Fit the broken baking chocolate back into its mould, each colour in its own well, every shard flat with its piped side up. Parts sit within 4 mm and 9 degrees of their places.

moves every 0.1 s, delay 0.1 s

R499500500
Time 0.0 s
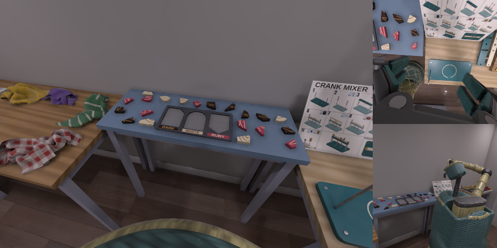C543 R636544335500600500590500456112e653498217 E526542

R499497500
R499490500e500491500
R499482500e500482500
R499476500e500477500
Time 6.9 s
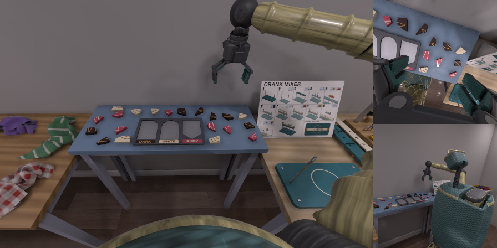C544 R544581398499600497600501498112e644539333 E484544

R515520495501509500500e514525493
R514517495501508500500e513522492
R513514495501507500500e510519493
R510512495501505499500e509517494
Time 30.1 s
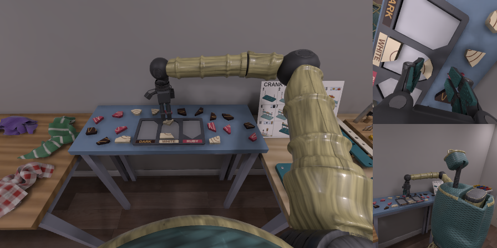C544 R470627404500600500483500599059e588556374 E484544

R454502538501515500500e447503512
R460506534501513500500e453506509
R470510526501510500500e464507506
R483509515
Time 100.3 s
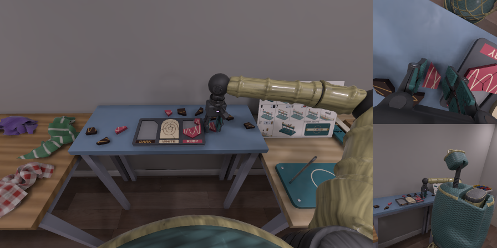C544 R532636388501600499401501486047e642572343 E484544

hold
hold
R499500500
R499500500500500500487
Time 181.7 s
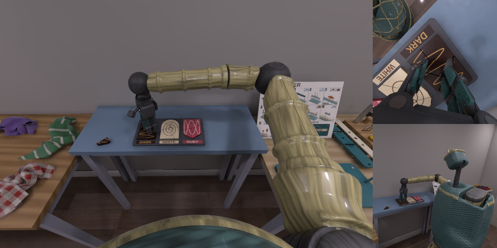C544 R455633384500600499445501584040e574567379 E484544

hold
hold
R500493499e500501500
R499487499500500500504
R494487498
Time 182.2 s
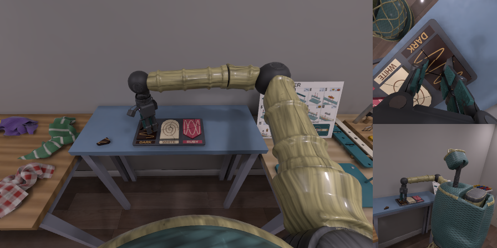C544 R455631384500600499445501584040e574568378 E484544

R486491496501498500500
R469496491500495500500e471496504
R453498487500493500500e454501506
R443499484500492500500e444502505
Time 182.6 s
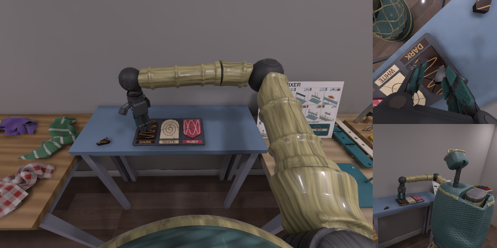C544 R445628381500600499442501581044e568565379 E484544

R440500483501492500500e441500502
R441502483501492500500e441501499
R442502484500491501500e441500496
R450506486500492501500e451503495
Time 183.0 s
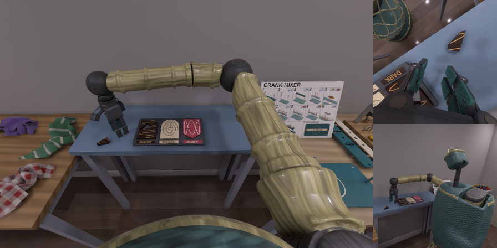C544 R419628374501600499432501573044e542566380 E484544

R462509489501495501500e462506495
R479508494501497501500e479505497
R493506498e492504499
hold
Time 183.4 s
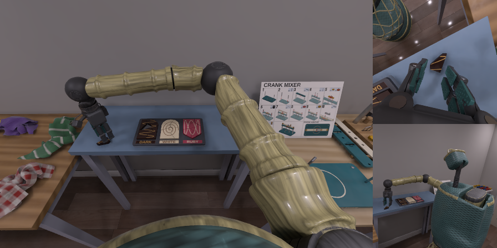C544 R406631370501600500427501568044e525567378 E484544

hold
hold
R500504500
R500509500
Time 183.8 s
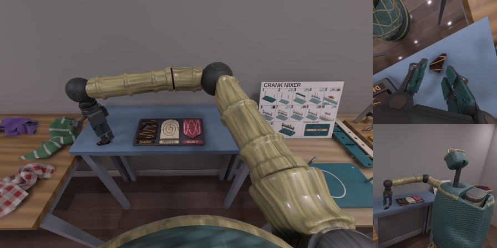C544 R406632370500600500427500568044e525568378 E484544

R500511500
R500509499
R500507499
R500505499e499505500
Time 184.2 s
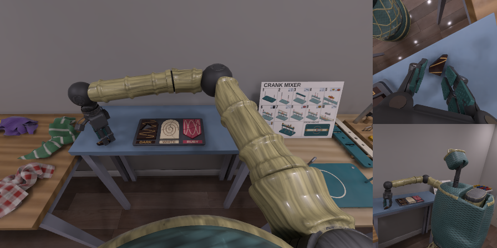C544 R406636370500600500427500568044e525569378 E484544

R500502500e499505500
hold
R500499500
R500500499500500500495
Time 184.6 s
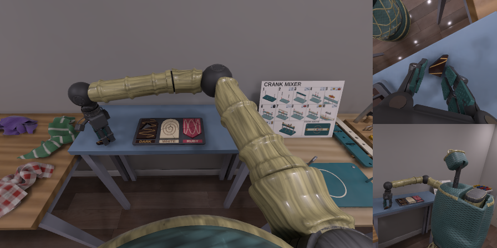C544 R406636370500600500427500568044e525569378 E484544

hold
R500501500
hold
R500500500500500500488
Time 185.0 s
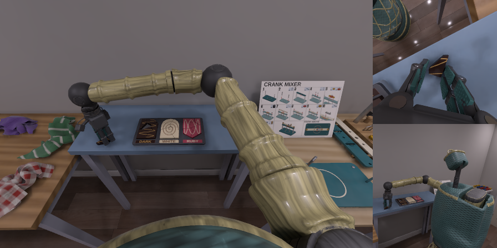C544 R406636370500600500427500568039e525570378 E484544

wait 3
R500500500500500500495
hold
hold
R500487499
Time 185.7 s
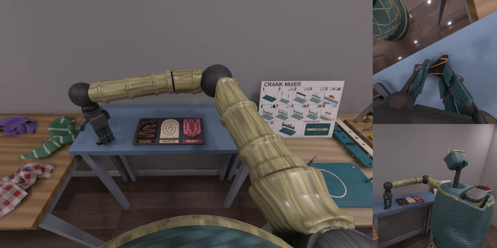C544 R406636370500600500427500568031e525570378 E484544

R501475500e500486499
R505474502500499500500e506488500
R513482506500498500500e514494502
R528490514500496500500e528495504
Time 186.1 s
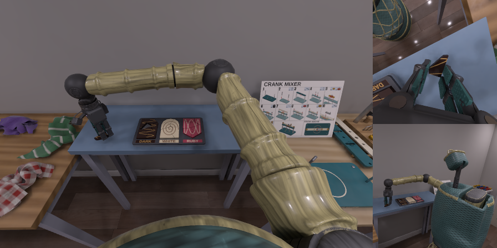C544 R407627371500600500426500567031e527565379 E484544

R543496521499494500500e542497505
R552499524499492500500e552503505
R556499526500492500500e555503503
R555500526500492499500e555501500
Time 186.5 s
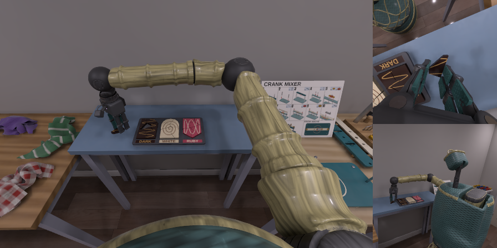C544 R426626380499600500420500560031e544565380 E484544

R553502524500492499500e550504498
R545505521500493499500e542505497
R534507517500495500500e533503496
R519507509500497500500e517504498
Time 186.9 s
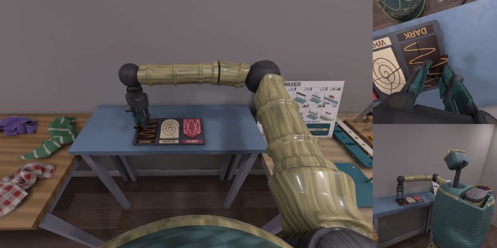C544 R448627390500600500414500550031e566566380 E484544

R507504503e507501499
Re500499500
hold
hold
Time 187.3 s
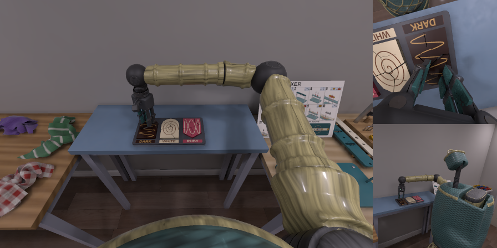C544 R451629392500600500413500549031e571567379 E484544

hold
hold
R499501500
R500502500
R500504500
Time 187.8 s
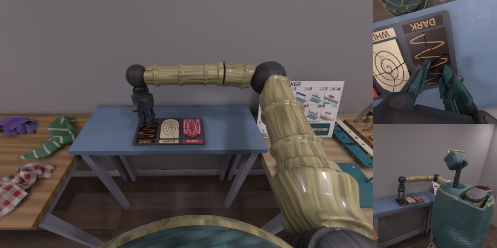C544 R451629392500600500413500549031e571567379 E484544

R500505500
R499505499
R499504499
R500503500
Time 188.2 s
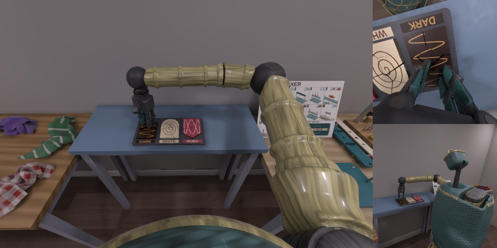C544 R451631392500600500413500549031e571568379 E484544

R500501500
hold
hold
R500500500500500500510
R500500500500500500506
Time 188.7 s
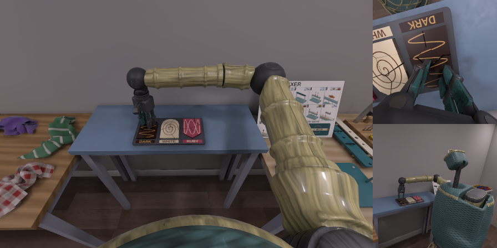C544 R451632392500600500413500549031e571568379 E484544

hold
hold
hold
hold
R500471499e500488499
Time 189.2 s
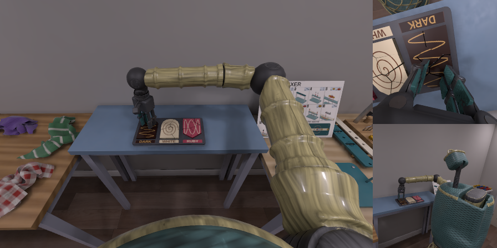C544 R451632392500600500413500549037e571568379 E484544

R500443499500500500540e501474497
R499435499501500500540e498470497
R498446498500500499540e497475497
R497460497500500499540e496478497
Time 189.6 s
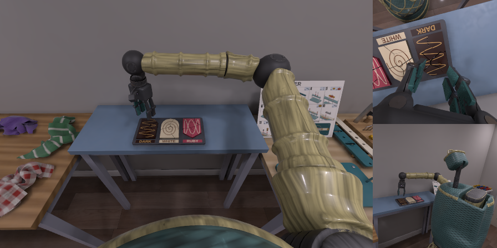C544 R451613392499600500413499549063e571560379 E484544

R496474495500500500531e495486498
R496485494
R496494495
R496499497
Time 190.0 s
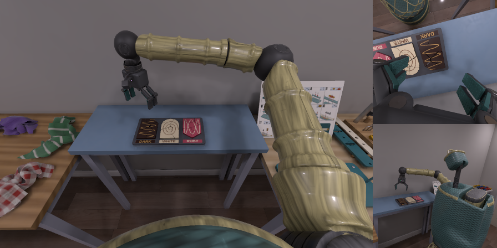C544 R450600390500600500413499549112e569553378 E484544

R498500498
R499500499
hold
hold
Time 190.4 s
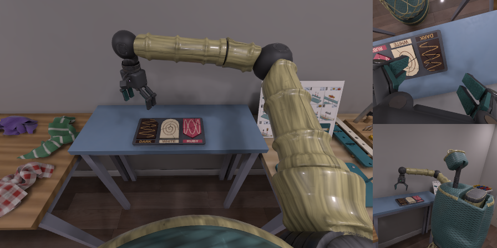C544 R449600389500600500413500549112e568552378 E484544

hold
hold
hold
hold
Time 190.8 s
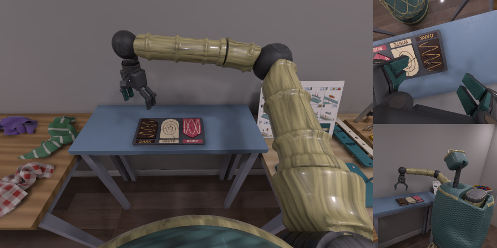C544 R449600389500600500413500549112e568552377 E484544

hold
hold
hold
hold
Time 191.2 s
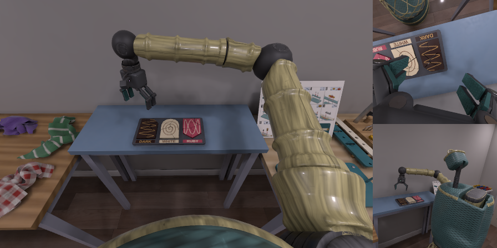C544 R449600389500600500413500549112e568552377 E484544

done
